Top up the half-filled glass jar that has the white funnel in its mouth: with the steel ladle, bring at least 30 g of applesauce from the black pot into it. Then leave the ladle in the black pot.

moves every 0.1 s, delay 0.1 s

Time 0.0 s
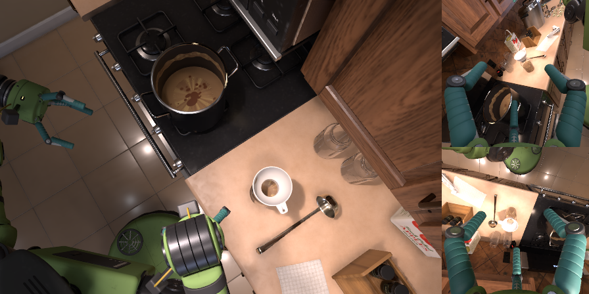C577 R491669246500600500402500521102e506648188 L425680308591526468464511407102e342723301

hold
L500499500
Re501498499 L500497500e500497500
R500501500e503496498 L500494500e500494500
Re505493496 L500490500e500489500
Re506490495 L500486500e500486500
Re507487494 L500482500e500482500
Re508485494 L500478500e500478500
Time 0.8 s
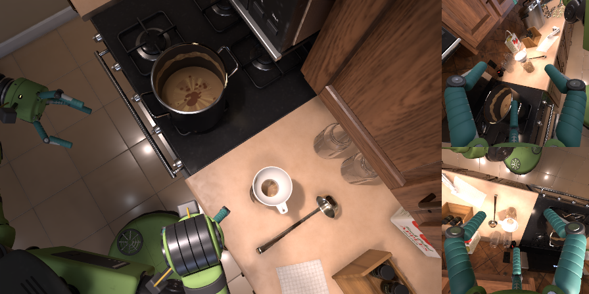C577 R491669246500600500402500521102e508645187 L425677308591526468464511407102e342719301

Re510483494 L500475500e500475500
Re510481494 L500473500e500473500
Re511480494 L500471500e500471500
Re511479494 L500470500e500470500
Re511479495 L500469500e500469500
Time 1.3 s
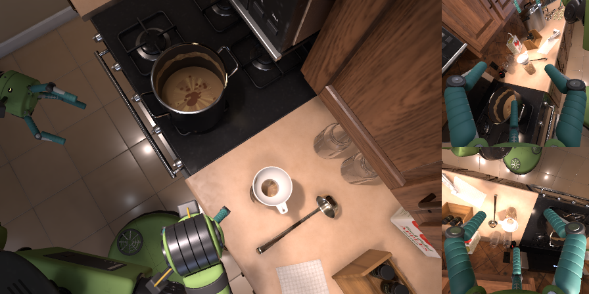C577 R491669246500600500402500521102e511638184 L425668308591526468464511407102e342709301

Re511479495 L500469500e500469500
Re510479496 L500470500e500470500
Re510479496 L500471500e499471500
Re509480497 L500473500e499473500
R500499500e508481498 L500475500e499475500
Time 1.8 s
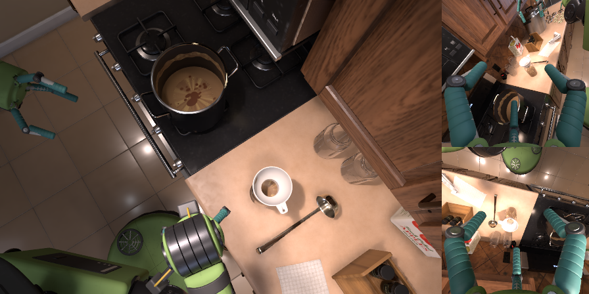C577 R491669246500600500402500521102e515630183 L425656308591526468464511407102e342698301

Re507484498 L500478500e500478500
Re506486499 L500482500e500482500
L500486500e500486500
L500490500e500490500
hold
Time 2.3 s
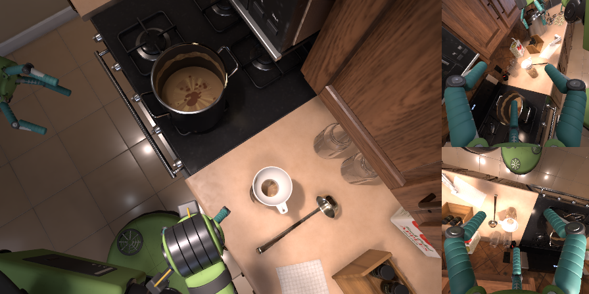C577 R491669246500600500402500521102e517625182 L425649308591526468464511407102e342692301

hold
hold
L500499500
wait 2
R508506501501500499500e511509501
R518514502502500499500
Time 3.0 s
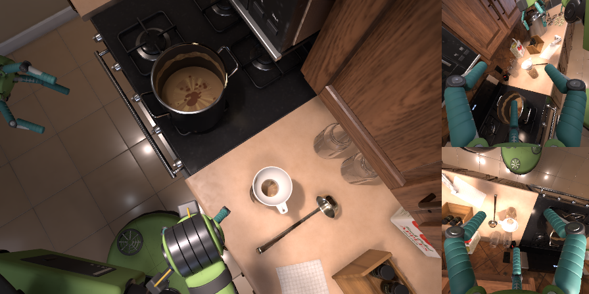C577 R491669246500600500402500521102e518625182 L425648308591526468464511407102e342691301

R532525503504501498500
R544534504505501497500
R554543505507501496500e537552490
R559548505507501496500e537560489
R560552505508501495500e532565485
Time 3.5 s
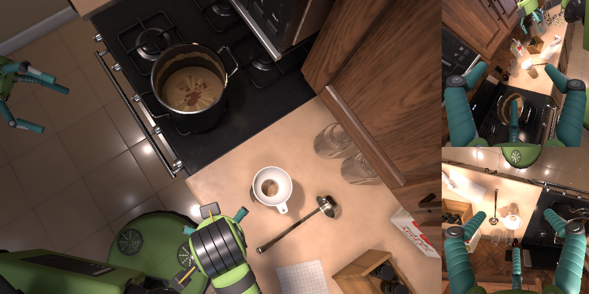C577 R504679247503600506403501522102e530640180 L425648308591526468464511407102e342691301

R558553505508500495500e518553479
R557555504508500494500e503537471
R556557503508500494500e491520466
R556559501509500493500
R555561499509500493500
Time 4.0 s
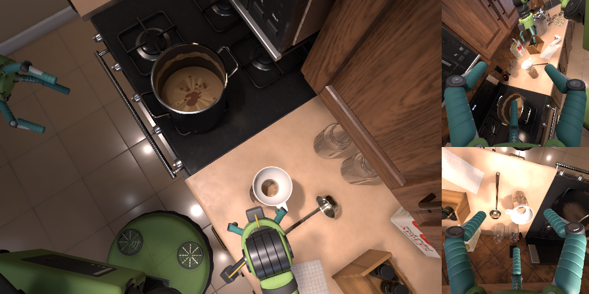C577 R526700249508598516403504523102e533655171 L425648308591526468464511407102e342691301

R553564497510500493500
R550566496509500493493
R545569494509500492500
R539572491509500492489
R528574487508499491500
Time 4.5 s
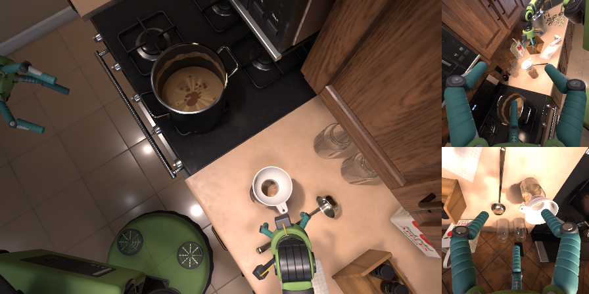C577 R544724249516595527403509524092e529657164 L425648308591526468464511407102e342691301

R516576482507497491492e501510496
R499575478505495491500e503515498
R483573475502494492491e506521499
R467568473497492493500e509525503
R456562473492490494493e513529509
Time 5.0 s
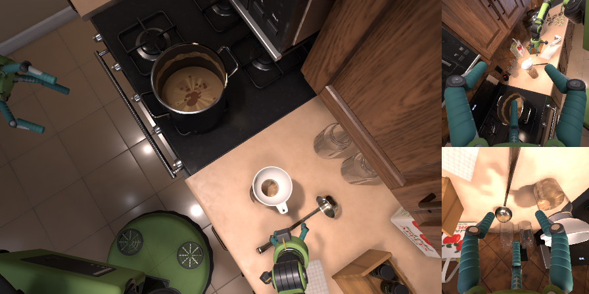C577 R548752242525591534404518521072e531662164 L425648308591526468464511407102e342691301

R456553477487489495500
R462544482483488496497
R475533489483489497500
R486524494485491498500
R494515497489494499500
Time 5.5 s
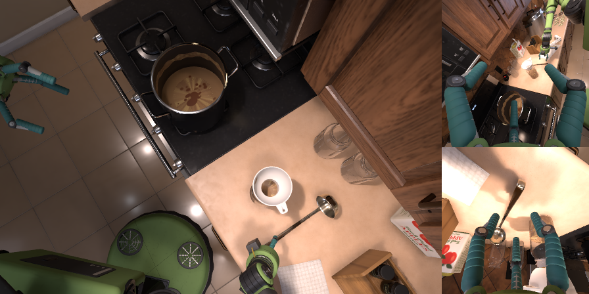C577 R533770234526594522403526503062e538671173 L425648308591526468464511407102e342691301

hold
hold
R499501499499500500500
hold
R500500500
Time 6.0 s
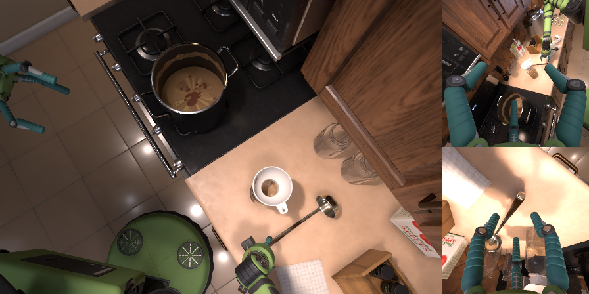C577 R533773234526595516404526498062e540673176 L425648308591526468464511407102e342691301

R501502500500500500494
R502511501499500501500
R504523503499501502500
R506535504498501503500
R508541506498501503500
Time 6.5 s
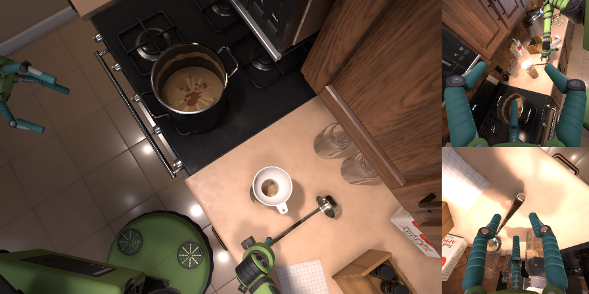C577 R533776234525596515403525498056e541675180 L425648308591526468464511407102e342691301

R508541506499501503500
R508537505499501502500
R507531504
R505525503
R503516502
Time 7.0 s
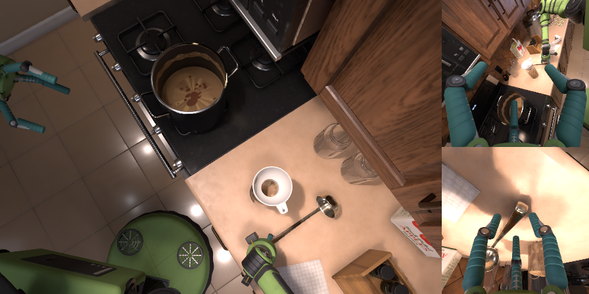C577 R536790236522597514403522499056e545682189 L425648308591526468464511407102e342691301

R502509501
R501504500
R500501500500500500460
R500500500500500500460
R500500500500500500460
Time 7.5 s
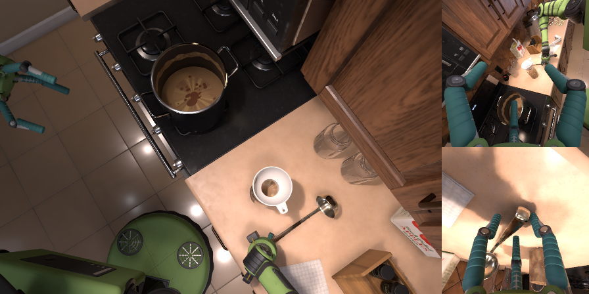C577 R537793237522597513403522499050e545683191 L425648308591526468464511407102e342691301

R500500500500500500460
R500500500500500500490
R500500500500500500490
R500500500500500500490
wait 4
R499492499503501501500
R498484498506503503500
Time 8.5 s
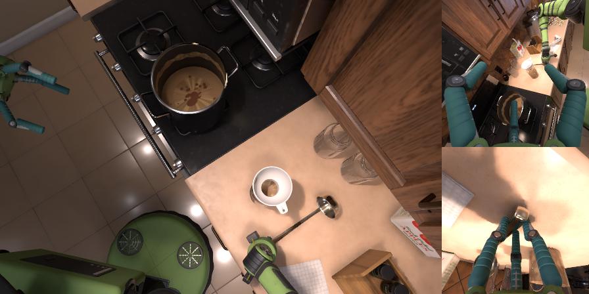C577 R536793237521597514402522499028e545683191 L425648308591526468464511407102e342691301

R499474498511506505500
R500467500515508506500e487476458
R502461502519510507500e482472452
R504457505522511508500
R506455508523512509500
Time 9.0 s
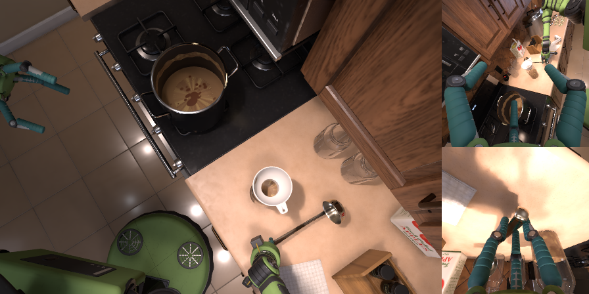C577 R537780237515594531402511514027e540674177 L425648308591526468464511407102e342691301

R508453511524512509500e472477454
R508451514524513510500e471480457
R509449516524513510500e472481463
R510446518523513510500e475479472
R510444520523513510500
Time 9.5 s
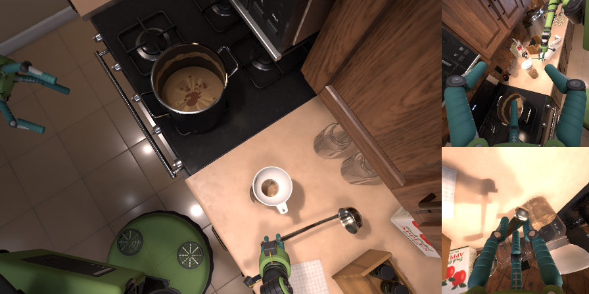C577 R540764241511584553405493529027e531665163 L425648308591526468464511407102e342691301

R510442523522513511500
R510440527523513511500
R509439530522514512500
R508437533522514512500
R506435536521514513500
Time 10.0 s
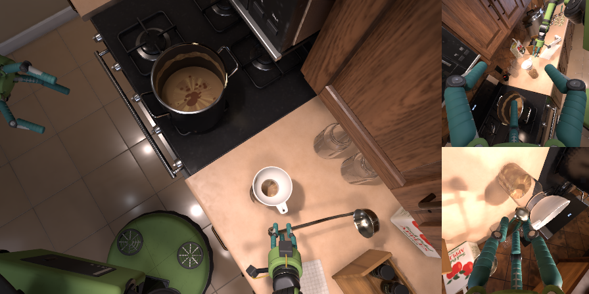C577 R543742251510568573414469541027e525657159 L425648308591526468464511407102e342691301

R504433538521513513500
R501432542520513513500
R499432546520513514500
R495433549519513514500
R493434551518512515500
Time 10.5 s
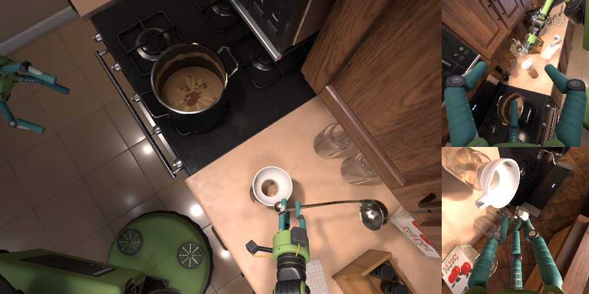C577 R543716269514548586432441544027e523660156 L425648308591526468464511407102e342691301

R489437553516511514500
R487439554515511514500
R483441557513510514500
R480443558512510514500
R476446560511509515500
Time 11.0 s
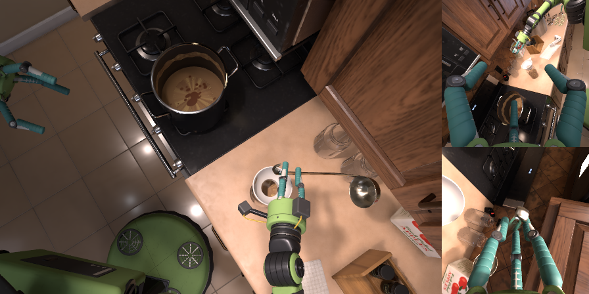C577 R539696287518538591449424541027e534678166 L425648308591526468464511407102e342691301

R472449560510508515500
R468453561510508515500
R465456561509507515500
R462460561507506515500
R459463562506505516500
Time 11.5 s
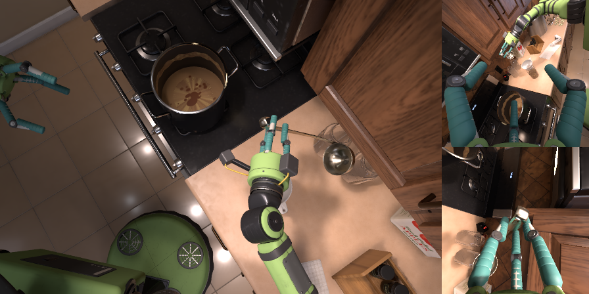C577 R528679310520531593470412536027e546677196 L425648308591526468464511407102e342691301

R456467562505504516500
R454470562504504517500
R452475561503503517500e484483584
R449478560502502518500
R447482560501501519500
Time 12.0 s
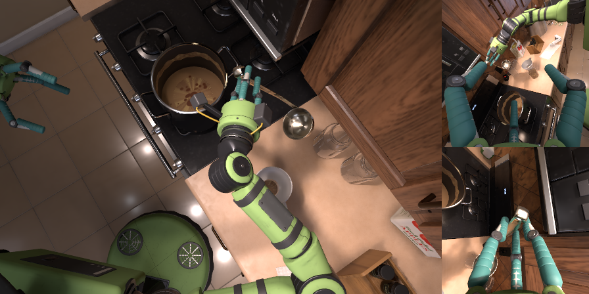C577 R511668333518532593493406533027e544672228 L425648308591526468464511407102e342691301

R445486559500500520500
R444491558499499522500
R443496556497498523500
R446502551496496525500
R451506544495495525500
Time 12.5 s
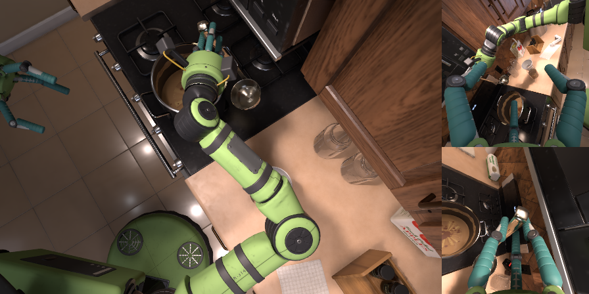C577 R489665356505538592523409536027e531668253 L425648308591526468464511407102e342691301

R461510534495494525500
R471512524495494523500
R482512514495494520500
R491510507496495516500
R496507503
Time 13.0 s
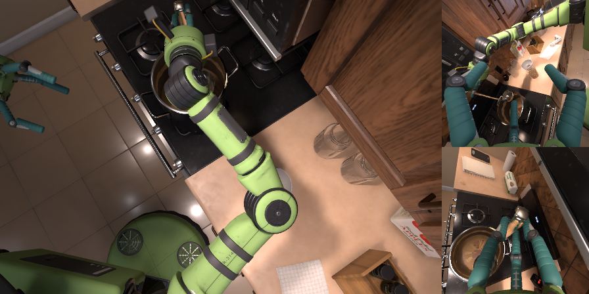C577 R480668364489543590542420543027e524671261 L425648308591526468464511407102e342691301

R499504501499498506500
hold
R500500500500500501500
hold
hold
R500509500
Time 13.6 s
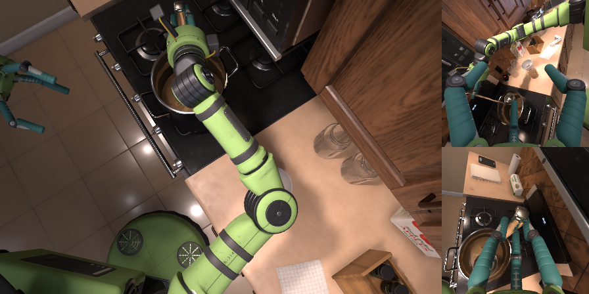C577 R479669365486543589545423544027e524673261 L425648308591526468464511407102e342691301

R500520501e503506498
R500535502499500499500
R500546504499500498500
R498557505499500496500
R495567507499500494500
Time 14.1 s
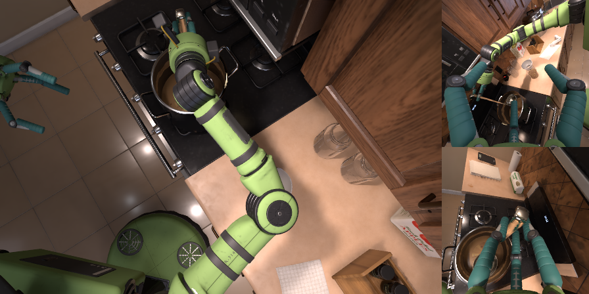C577 R479681366486543589544422545027e525677260 L425648308591526468464511407102e342691301

R488572508498500491500
R482574509498500488500
R475571509497500485500
R471568509497500483500
R470561508496499483500
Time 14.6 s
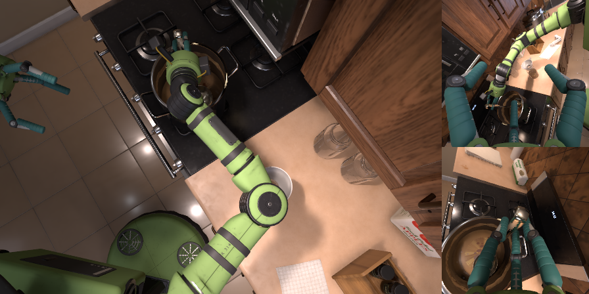C577 R473707369493547588532417546027e520689264 L425648308591526468464511407102e342691301

R473554507497500484500
R481544505e479513513
R491535503499500495500e488513506
R500523500500500502500e499509499
R507512499500500506500e507507493
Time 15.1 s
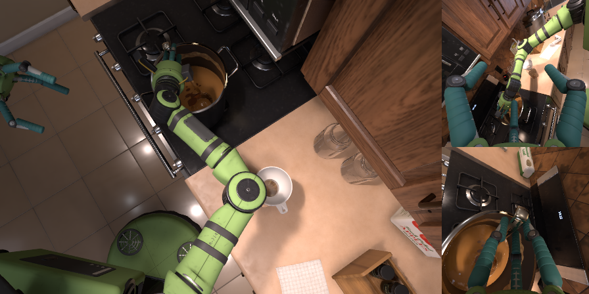C577 R467725371499549587522415548028e513695269 L425648308591526468464511407102e342691301

R511504498501500508500
R513499497501500509500
R513497497501500509500
R513496497501500509500
R513496497501500509500
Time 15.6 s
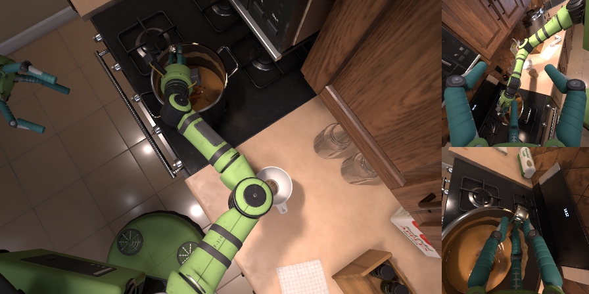C577 R471725371493547588532417547028e517696265 L425648308591526468464511407102e342691301

R513496497502500509500
R514496497502500509500
R513495497502500509500
R512495498501500509500
R509494498501500509500
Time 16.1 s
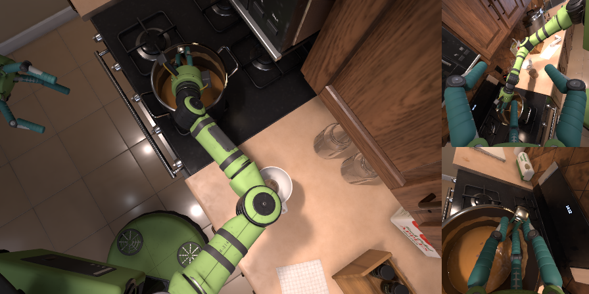C577 R476724370488544589540420545028e522698261 L425648308591526468464511407102e342691301

R505489499
R501481499
R498471499
R499461499
R500454499
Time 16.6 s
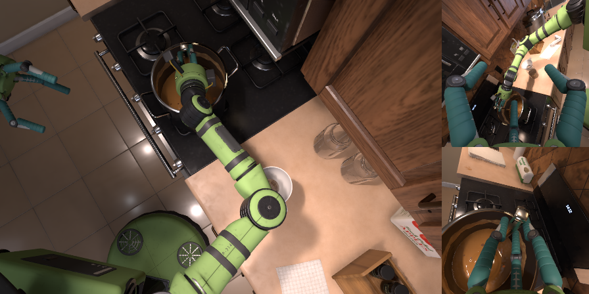C577 R477717369486543589544422545028e523695260 L425648308591526468464511407102e342691301

R501447498
R502442497e504469502
R502438496e503467502
R503437494e504468499
R503436493e503468499 Le499499500
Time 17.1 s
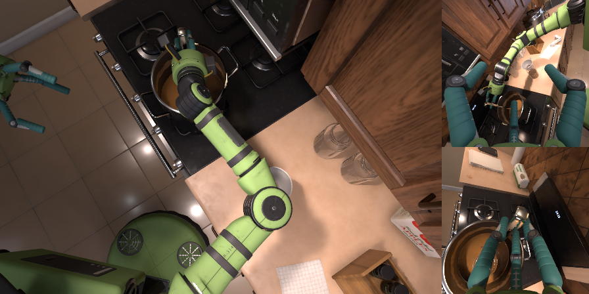C577 R478697368486544589544423545028e525684261 L425648308591526468464511407102e342691301

R504436492e503468497
R505438492
R506442493
R505449493
R504460494
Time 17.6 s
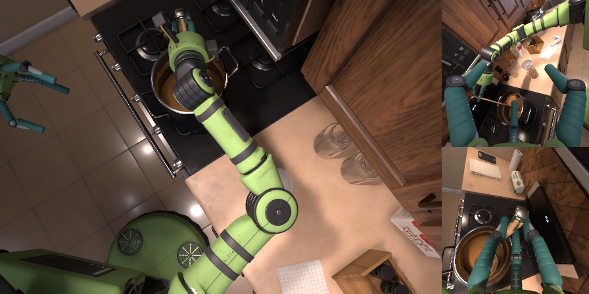C577 R480673366486544589544422545028e525672260 L425648308591526468464511407102e341690301

R502470495
R502481497
hold
hold
hold
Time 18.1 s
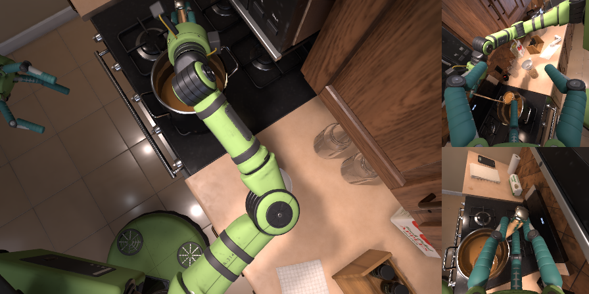C577 R480667365486543589544422544028e525669260 L425648308591526468464511407102e341690301

hold
hold
hold
hold
hold
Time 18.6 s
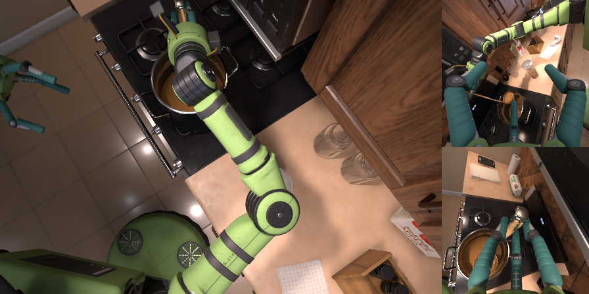C577 R480667365486543589544422544028e525669260 L425648308591526468464511407102e341690301

hold
hold
hold
hold
hold
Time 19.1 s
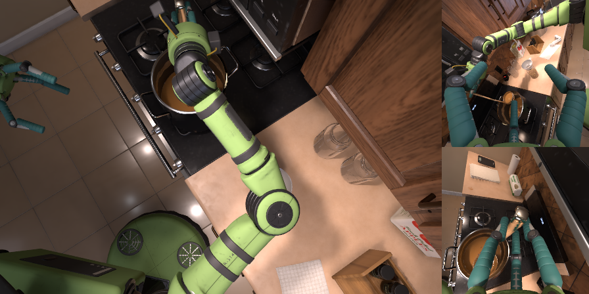C577 R480667365486543589544422544028e525669260 L425648308591526468464511407102e341690301

hold
hold
hold
hold
hold
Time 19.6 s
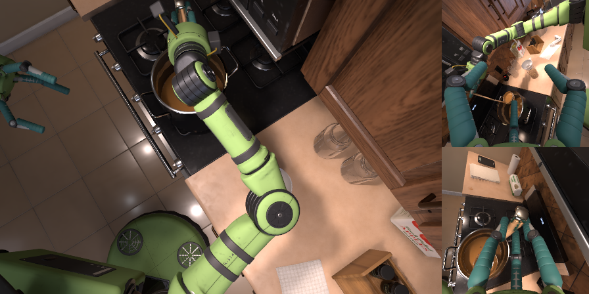C577 R480667365486543589544422544028e525669260 L425648308591526468464511407102e341690301

hold
hold
hold
hold
hold
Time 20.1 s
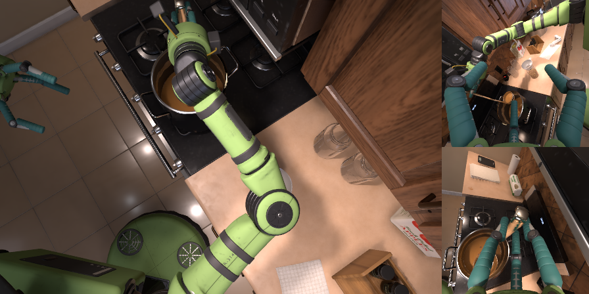C577 R480667365486543589544422544028e525669260 L425648308591526468464511407102e341690301

hold
hold
hold
hold
hold
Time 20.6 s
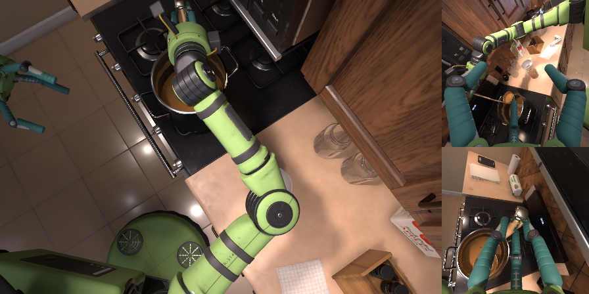C577 R480667365486543589544422544028e525669260 L425648308591526468464511407102e341690301

hold
hold
hold
hold
hold
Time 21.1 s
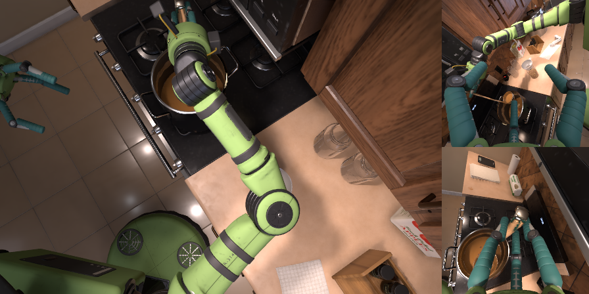C577 R480667365486543589544422544028e525669260 L425648308591526468464511407102e341690301

hold
hold
hold
hold
hold
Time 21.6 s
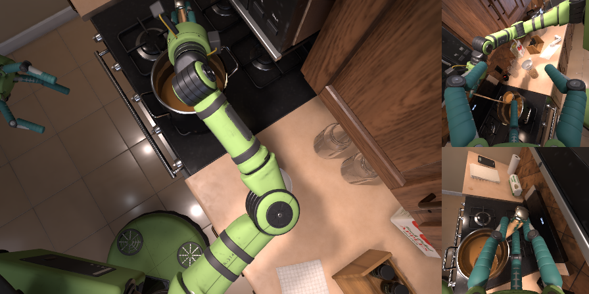C577 R480667365486543589544422544028e525669260 L425648308591526468464511407102e341690301

hold
hold
hold
hold
hold
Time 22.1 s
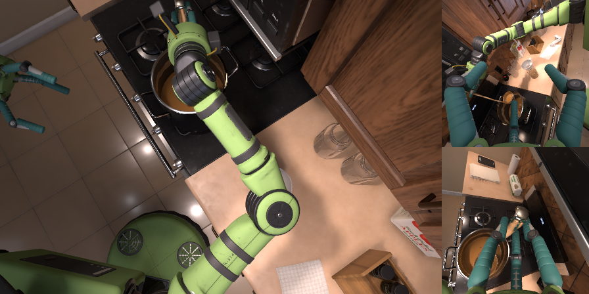C577 R480667365486543589544422544028e525669260 L425648308591526468464511407102e341690301

hold
hold
hold
hold
hold
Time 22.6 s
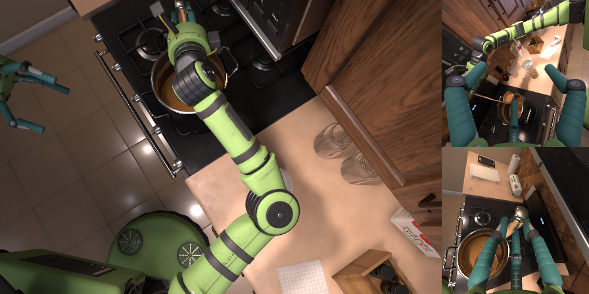C577 R480667365486543589544422544028e525669260 L425648308591526468464511407102e341690301

hold
hold
hold
hold
hold
